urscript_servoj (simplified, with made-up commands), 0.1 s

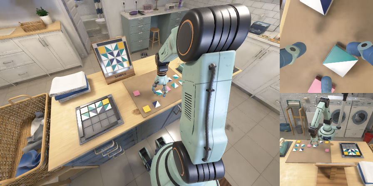R joints 22 20 107 -1 58 -17, 346 -171 47, -26 2 -97, 96 -8 -26, 66, tips 0 -41 147, 35 20 147, -35 20 147. Torso joints 222. Base. Camera 41 175 601, 53 -29 -79, -48 -88 0
servoj([0.3910, 0.3458, 1.8754, -0.0209, 1.0106, -0.2945])
rq_move(137)
set_thumb([0.000, -0.041, 0.147])
set_index([0.035, 0.020, 0.147])
set_middle([-0.035, 0.020, 0.147])
set_torso([0.222])
set_base([0.000, 0.000, 0.0000])

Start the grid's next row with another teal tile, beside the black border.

servoj([0.3903, 0.3619, 1.8823, -0.0215, 0.9855, -0.2927])
set_index([0.036, 0.021, 0.147])
set_middle([-0.036, 0.021, 0.147])
